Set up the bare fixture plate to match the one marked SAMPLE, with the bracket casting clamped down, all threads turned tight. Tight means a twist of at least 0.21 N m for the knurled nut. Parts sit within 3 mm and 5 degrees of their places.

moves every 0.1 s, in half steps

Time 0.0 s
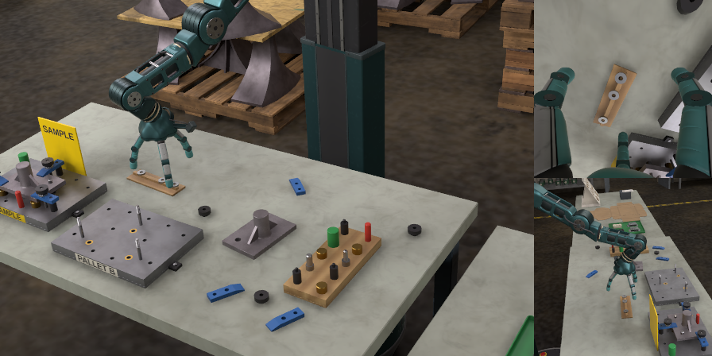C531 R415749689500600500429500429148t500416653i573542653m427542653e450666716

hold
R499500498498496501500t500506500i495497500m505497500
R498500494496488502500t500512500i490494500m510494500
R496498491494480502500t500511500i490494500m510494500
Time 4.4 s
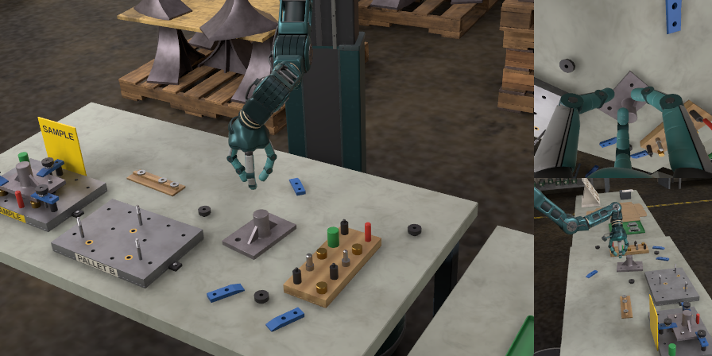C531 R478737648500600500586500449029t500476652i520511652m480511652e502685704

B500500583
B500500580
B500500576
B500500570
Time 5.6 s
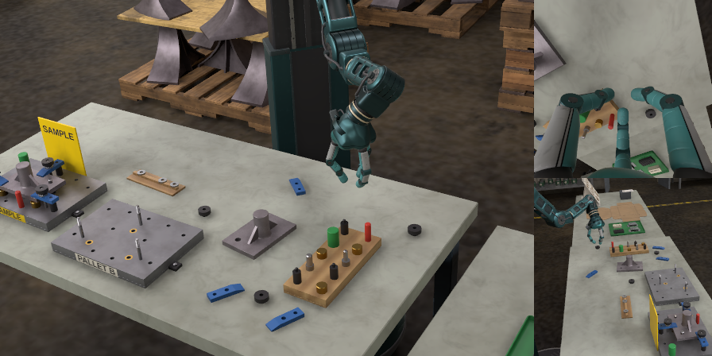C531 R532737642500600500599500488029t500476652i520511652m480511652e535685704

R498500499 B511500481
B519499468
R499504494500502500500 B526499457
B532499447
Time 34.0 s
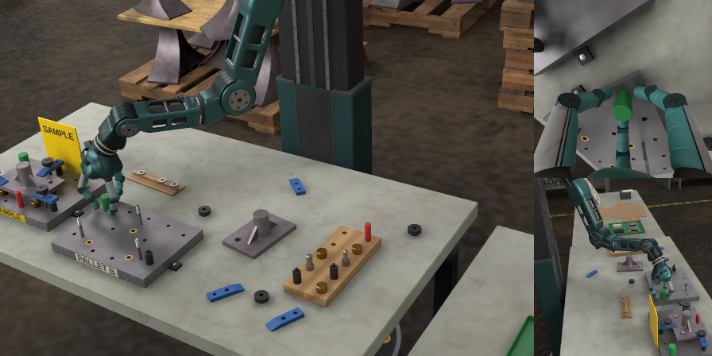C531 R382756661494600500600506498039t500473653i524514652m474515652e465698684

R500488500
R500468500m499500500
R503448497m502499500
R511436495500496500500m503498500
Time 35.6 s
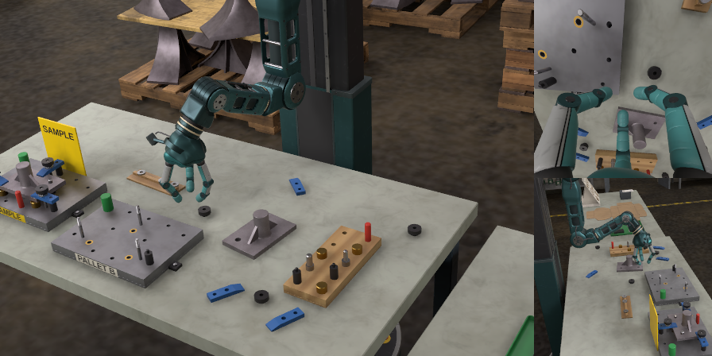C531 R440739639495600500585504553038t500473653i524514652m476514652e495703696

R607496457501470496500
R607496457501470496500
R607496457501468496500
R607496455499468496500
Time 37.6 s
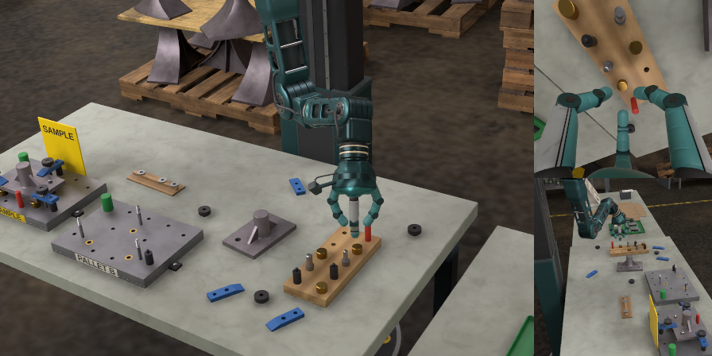C531 R529743603500600500512500599038t500473653i524514652m476514652e502701677

R498508500
R500504500
hold
hold
hold
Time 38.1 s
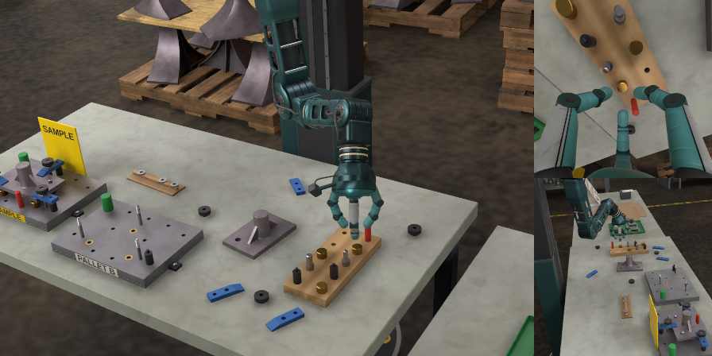C531 R529743603500600500512500599038t500473653i524514652m476514652e502701677

R500520500t500502499i498499499m502499499
R502542500t500505498i494496498m506496498
R502556500t500501500i499499500m501499500
R502554500t500503499i496498499m504498499
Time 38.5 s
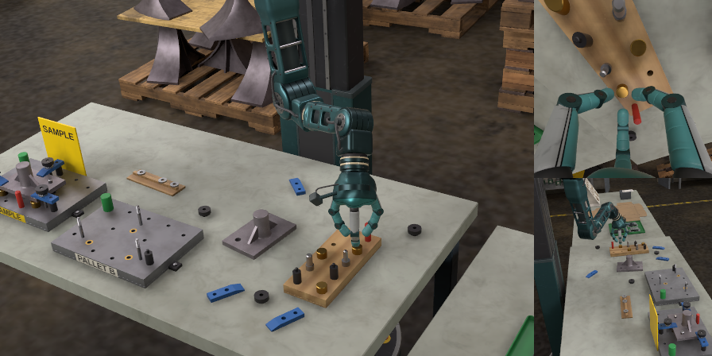C531 R529750603500600500512500599030t500476651i520512651m480512651e501702678

R500544500t500498501i502501501m498501501
R500530500i502501501
R500514500
hold
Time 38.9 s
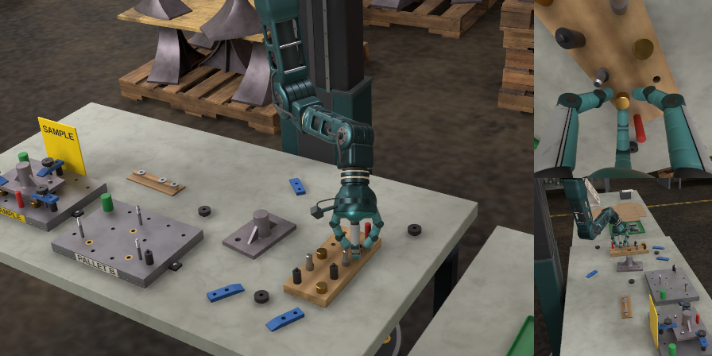C531 R529757603500600500512500599034t500474652i522512652m478513652e501702679

hold
Rt500502500i498499500m502499500
Rt500508500i493496500m507496500
Rt500504500i498499500m502499500
Rt500504499i494497498m505497498
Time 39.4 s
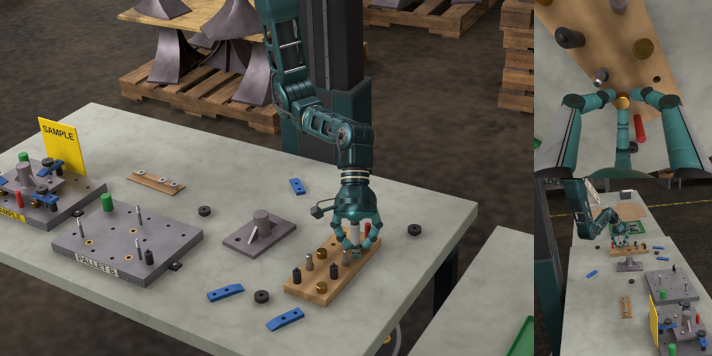C531 R529757603500600500512500599025t500480652i518510653m482510652e501702679

Rt500501500i498499500m501499500
Rt500504500i496498500m503498500
Rm502499501
Rt500499500i497498500m503498500
Rt500502499i496498498m503498498
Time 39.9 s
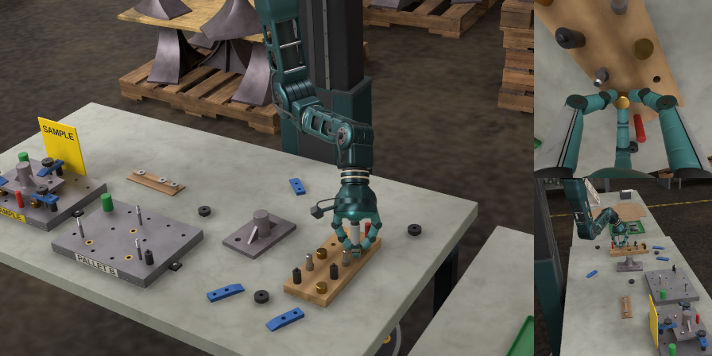C531 R529757603500600500512500599020t500481653i516509653m483510653e501702679

Rt500506497i492495496m508495496
R500498500t500510495i488493493m511493493
R500480500m511494494
R498460500t500509496
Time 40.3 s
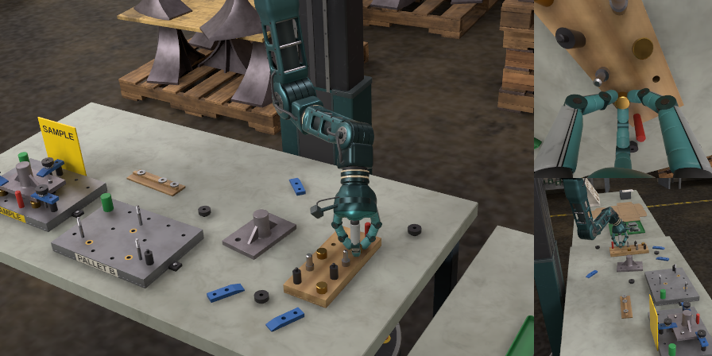C531 R529756603500600500512500599018t500482651i514508652m485509651e501702679

R496448501
R490446500500502500500
R467450501500510500500
R441458503500520500500
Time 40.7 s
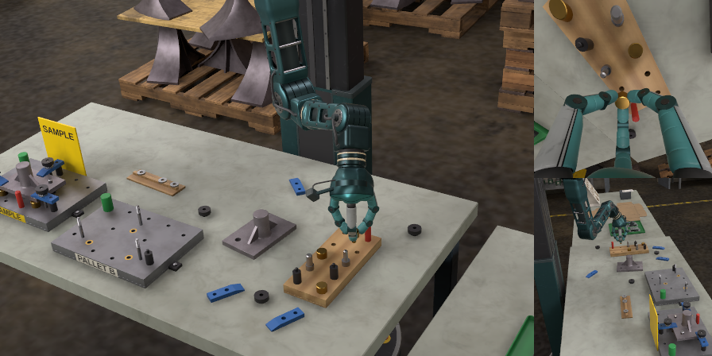C531 R527745603501600499515501599018t500482652i514508652m485509651e501702679

R415472505502528500500
R400482504502532500500
R391488506500536502500
R389490507500538502500
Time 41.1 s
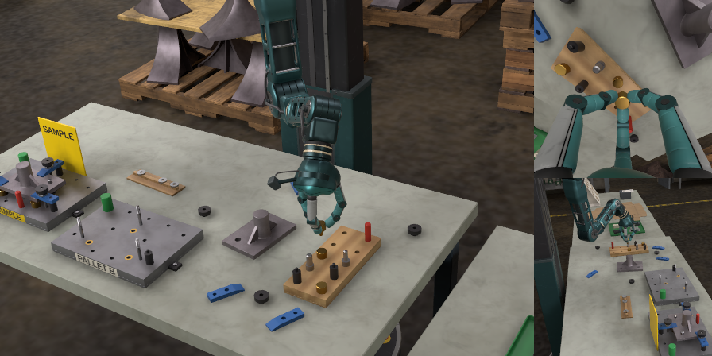C531 R507741604501600500536500593018t500482652i514508652m485509651e497702681

R389492507500538502500
R388492505500536502500
R386492505500536502500
R386492505500538502500
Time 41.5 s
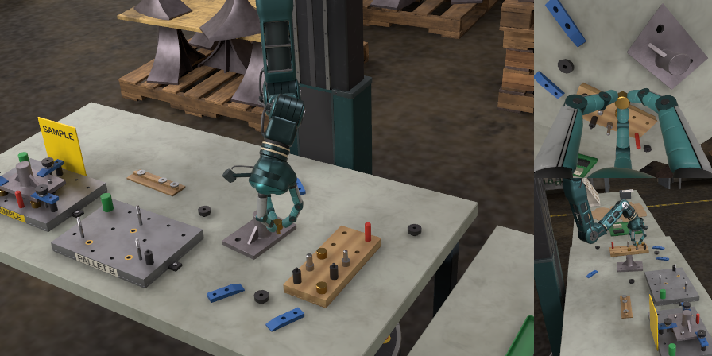C531 R484739606501600500559499580018t500482652i514508652m485509651e493703682

R386490505500538502500
R386490505500538502500
R388490505500536502500
R388492505500536502500
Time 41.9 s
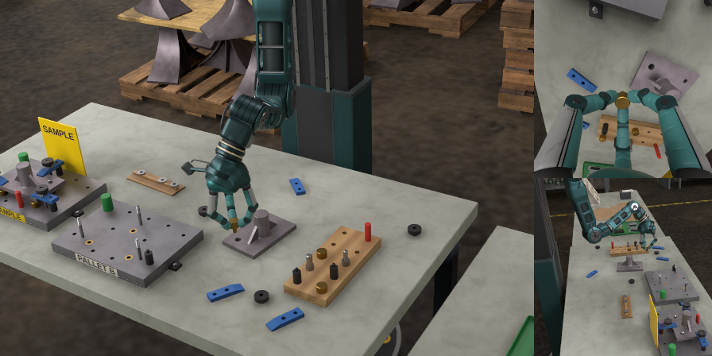C531 R461737607501600500579499562018t500482652i514508652m485509651e489702678

R386492505500538502500
R386490505500538502500
R388490505500538502500
R388490505500536502500
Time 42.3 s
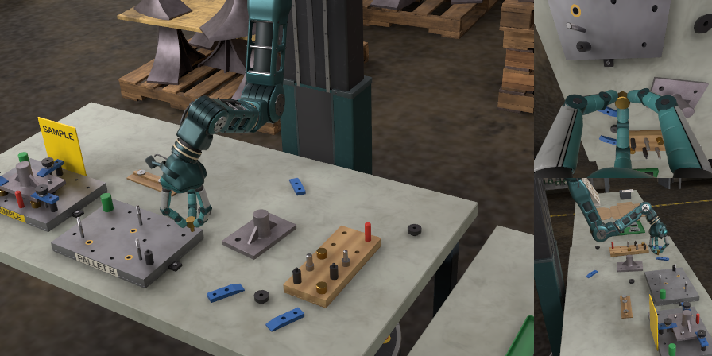C531 R438736608501600500592499538018t500482652i514508652m485509651e481699671

R386492505500536502500
R386492505500538502500
R390496504500538502500
R397504505500534502500
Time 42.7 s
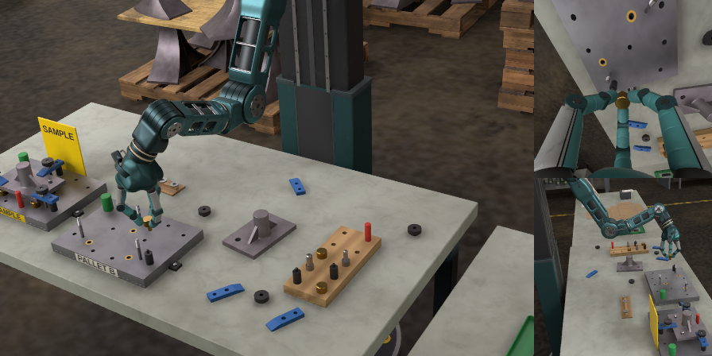C531 R414734610501600500599499513018t500482652i514508652m485509651e470694663

R419530504498526502500
R446554504498518502500
R476562501t500508497i490493494m509493495
R494550499i490493494m509493495
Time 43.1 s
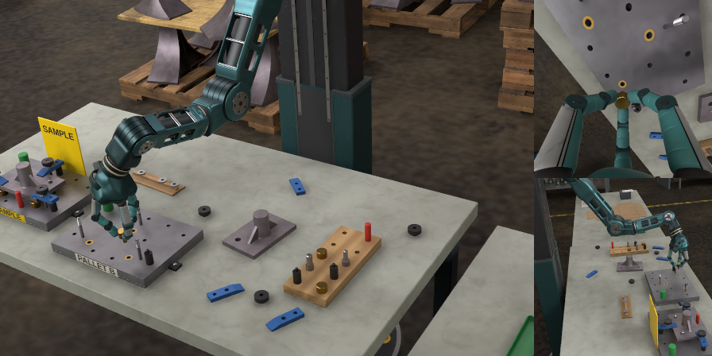C531 R402743611501600500600499499018t500482652i514508652m485509651e463690660

R502536500500500502500i490493494m509493495
R504524499i490493494m509493495
R502514500i490493494m509493495
R500508500i490493494m509493495
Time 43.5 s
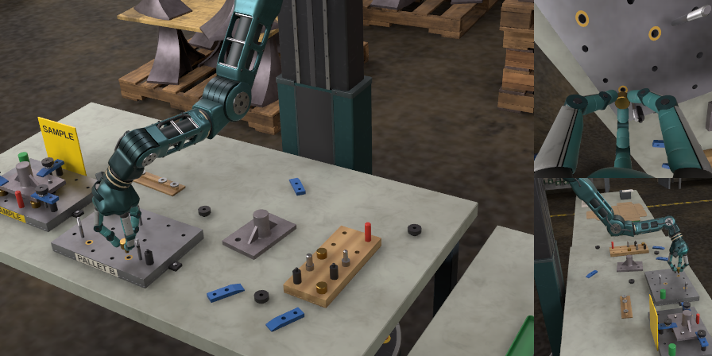C531 R402749610500600500600500499018t500482652i514508652m485509651e463690660

Ri490493494m509493495
R500502500i490493494m509493495
Ri490493494m509493495
Ri490493494m509493495
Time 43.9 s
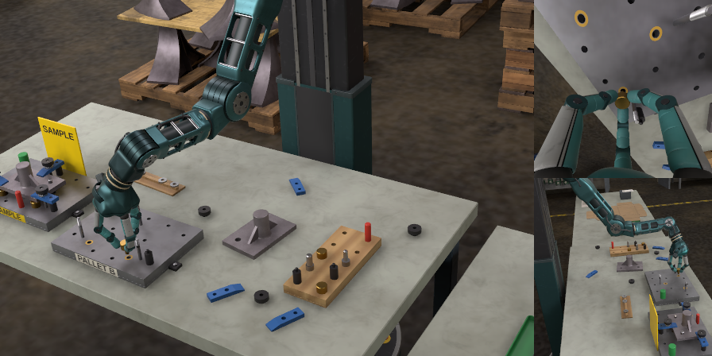C531 R402750610500600500600500499018t500482652i514508652m485509651e463690660

Ri490493494m509493495
Ri490493494m509493495
Ri490493494m509493495
R502500500i490493494m509493495
R503504497i490492494m509493495
R503514497i490492494m509492495
R500522500i490492494m509492495
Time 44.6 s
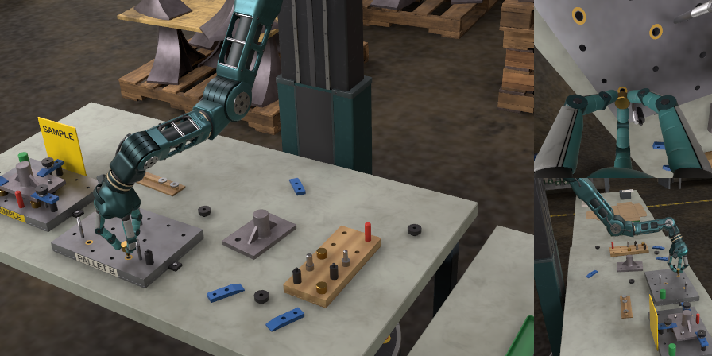C531 R402751610500600500600500499018t500482652i514508652m485509651e463690660

R500524500i490492494m509492495
R500522500i490492494m509492495
R500516500t500509496i491492494m509492495
R500512500i491492495m509492495
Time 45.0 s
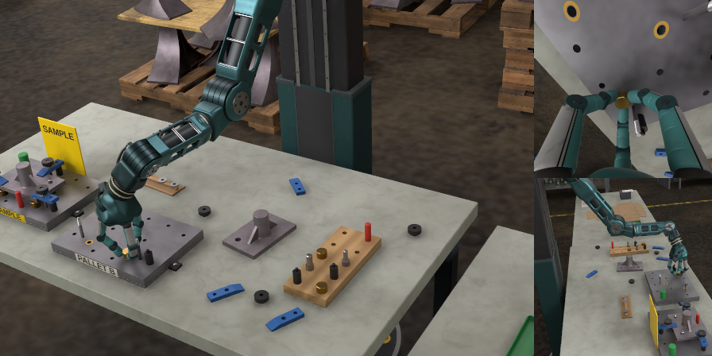C531 R402755610500600500600500499018t500482652i514508652m485509651e463690659

Ri491492495m509492495
Ri491492494m509492495
Ri490492494m509492495
Ri490492494m509492495
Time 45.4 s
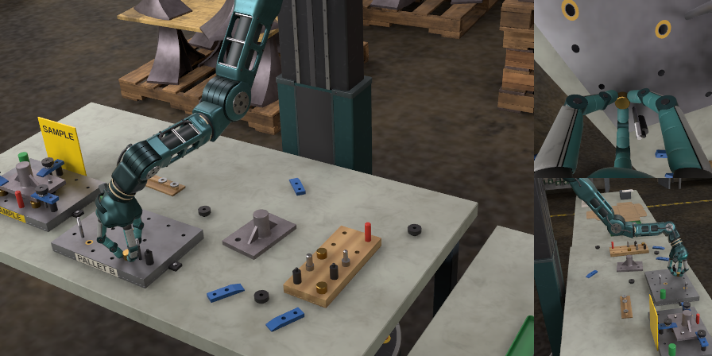C531 R402756610500600500600500499018t500482652i514508652m485509651e463690659

Rt500506497i493494496m507494496
Rt500502499i498498499m502498499
Rt500499500i501500500m499500500
Rt500499500i501501500m499501500
Rt500498500i501501500m498501500
Rt500498500i502501500m498501500
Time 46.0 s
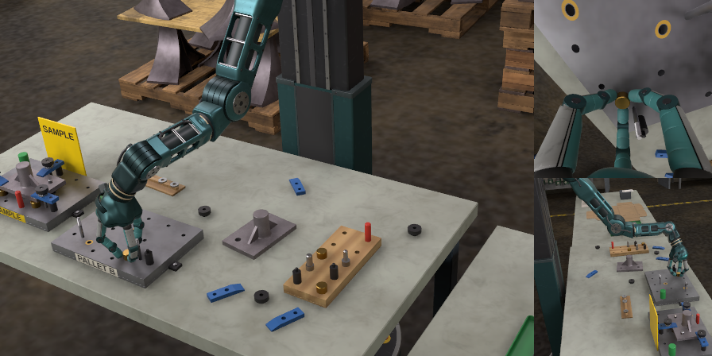C531 R402756610500600500600500499022t500480652i516509652m483510652e463690659

Rt500495500i505503500m496502500
Ri505503500m496502500
Rt500496500
Ri503502500
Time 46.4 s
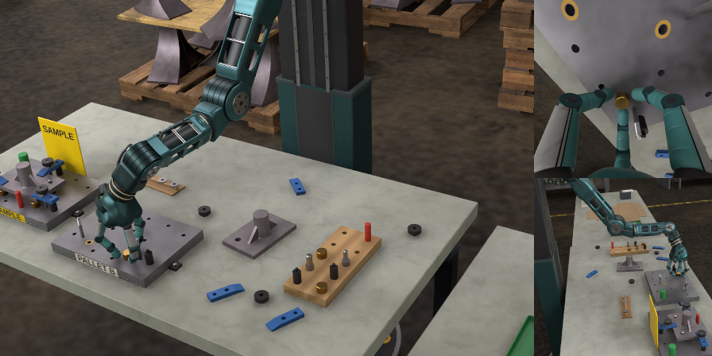C531 R402756610500600500600500499033t500475652i521512652m479512652e463690659

Rm498501501
hold
R500496500
R500476500
R500452500
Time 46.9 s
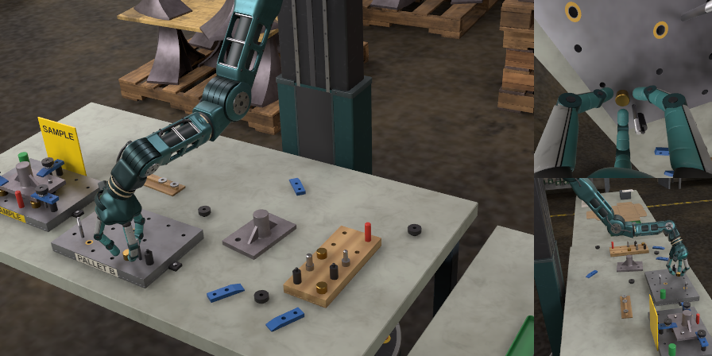C531 R402753610500600500600500499035t500475652i523513652m478513653e463690659

R502432502
R511424502
R541436501500494498500
R574454502500488498500
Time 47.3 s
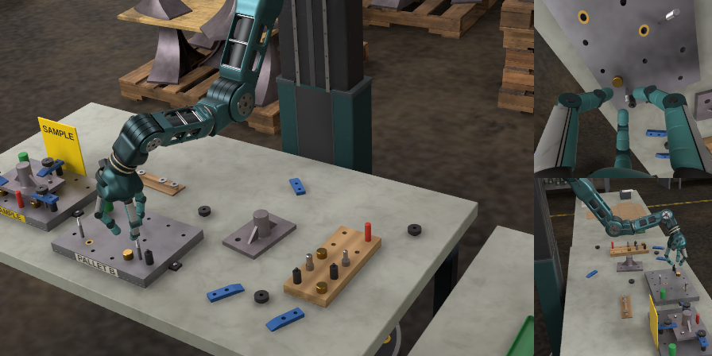C531 R408740610500600499600500501035t500474652i523513652m478513653e465692661

R601476502502482500500
R612488503502482500500
R616498505502480500500
R615500503500480498500
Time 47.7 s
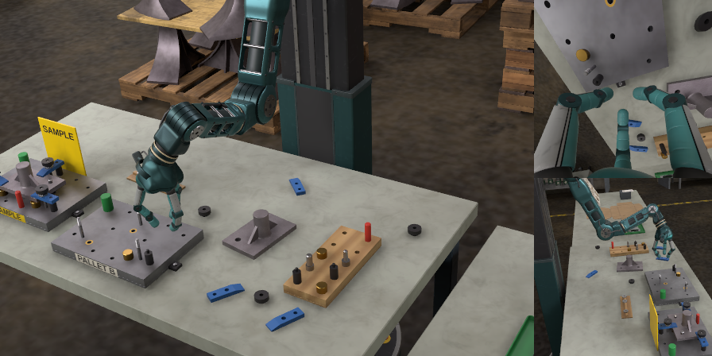C531 R430737611499600500599501515035t500474652i523513652m478513653e477698667

R615500503500480498500
R617500502500482498500
R618500504502482498500
R615498503502480498500
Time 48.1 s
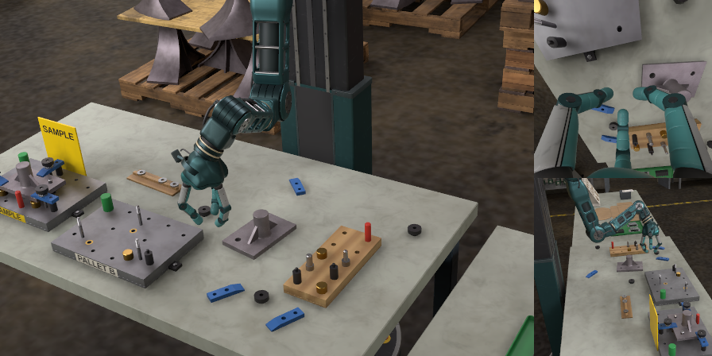C531 R454736611500600500596500528035t500474652i523513652m478513653e487701675

R615498503500480498500
R615500503500482498500
R616500505500482498500
R615498503500480500500
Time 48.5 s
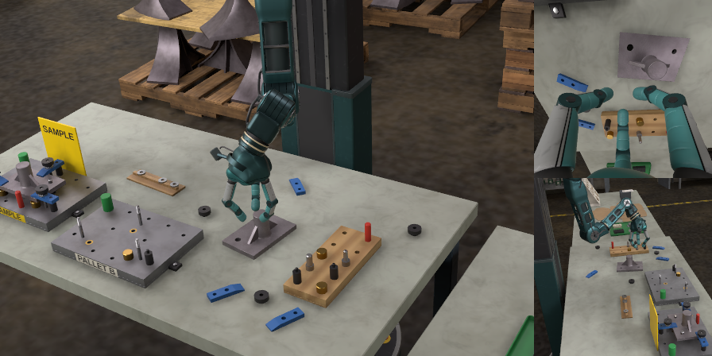C531 R478736612500600499592501540035t500474652i523513652m478513653e493702680

R617498502502480498500
R617500502502482498500
R615500501502482498500
R615498503500480498500
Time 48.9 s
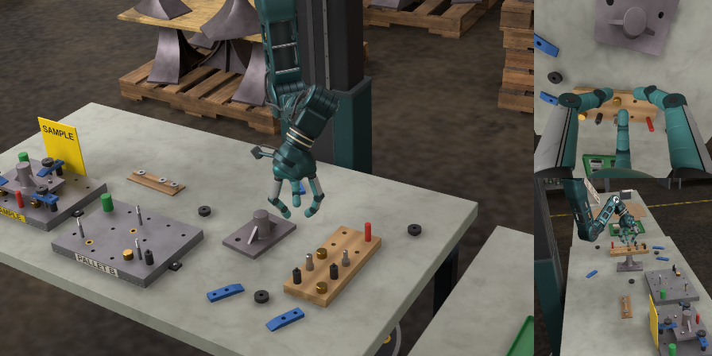C531 R501736612500600500585500552035t500474652i523513652m478513653e497702680

R617498502500480498500
R615498503500480498500
R615502501502482498500
R609508500502482498500
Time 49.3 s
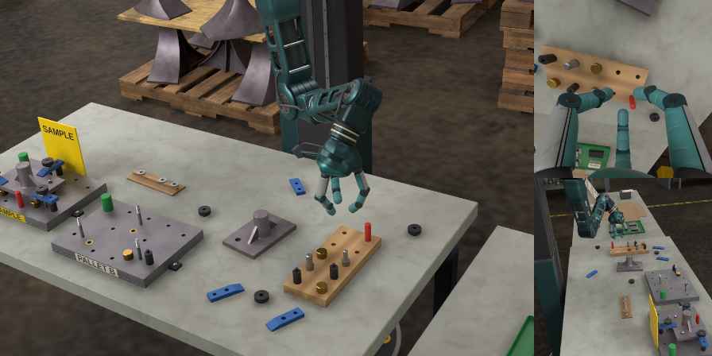C531 R525736612500600500577500563035t500474652i523513652m478513653e504701677

R588522501500486498500
R562532502500490498500
R531532501
R510526500
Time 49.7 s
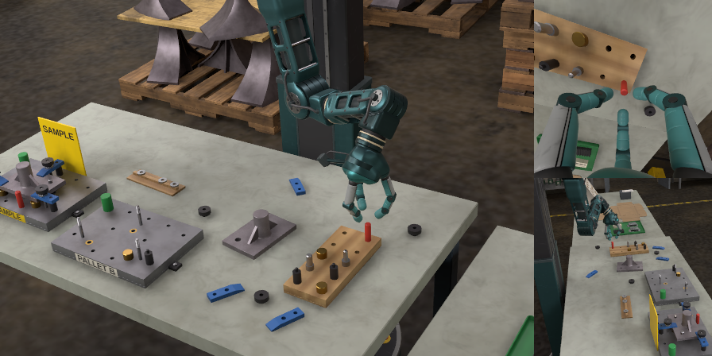C531 R536742612500600500573500568035t500474652i523513652m478513653e509700675

R502518500
R500512500500498500500
R500506500
R500502500500500500500
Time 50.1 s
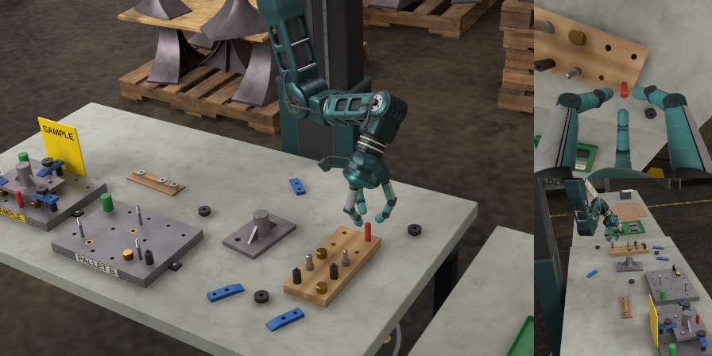C531 R536744612500600500573500569035t500474652i523513652m478513653e509700675

hold
hold
R498518502t500502501i498499501m503498500
R497534507t500504501i497498501m504498500
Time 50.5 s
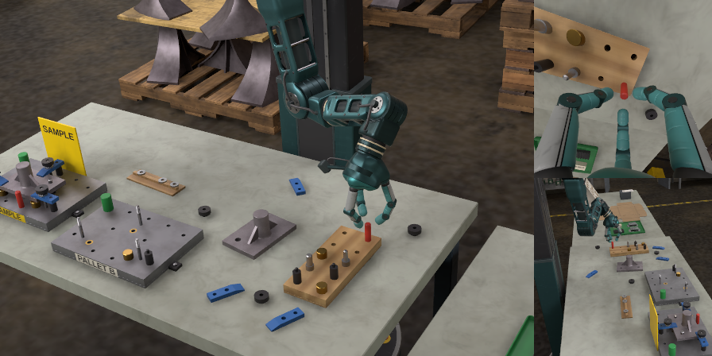C531 R536746613500600500573500568033t500475653i522513653m479512653e509700675

R497544507t500504500i496498500
R500542502t500504498i495497498m505497498
R502534500t500501500i498499500m501499500
R500522500
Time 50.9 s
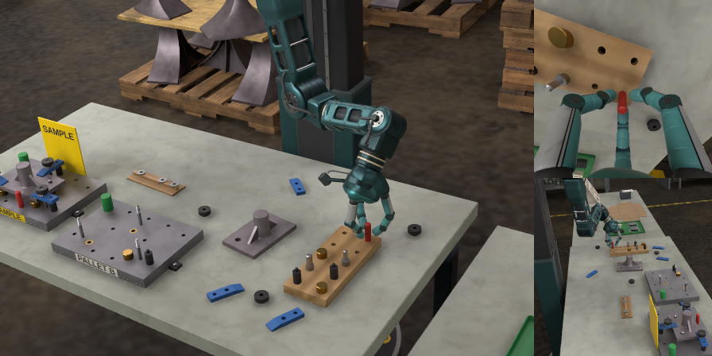C531 R536754613500600500573500568024t500479652i518510652m483510652e508700677

R500512500
hold
R500500500
hold
Rt500503500i497498500m503498500
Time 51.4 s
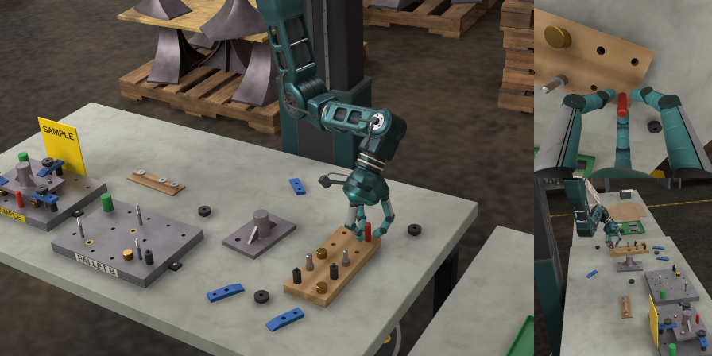C531 R536755613500600500573500568026t500479653i518511653m482510653e507701677

Rt500506500i495497500m505497500
hold
Rt500506500i495497500m505497500
Rt500506500i495497500m505497500
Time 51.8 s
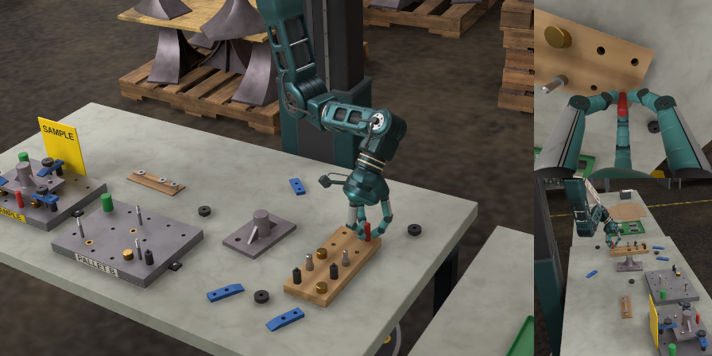C531 R536755613500600500573500568014t500485653i514508653m486508653e507701677

Rt500501499i498499499m502499499
Rt500503498i495497497m505497497
Rt500506496i492496495m509495494
R500496500
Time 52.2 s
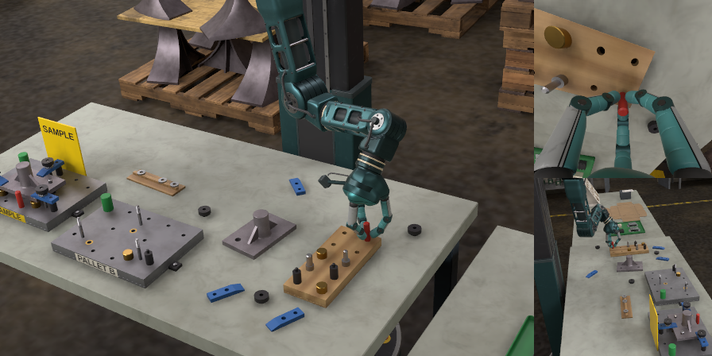C531 R536755613500600500573500568010t500487652i511506652m488507652e507701677

R500478500t500507497m509495495
R496460499i492496496
R477450499500502500500
R454450498500504500500
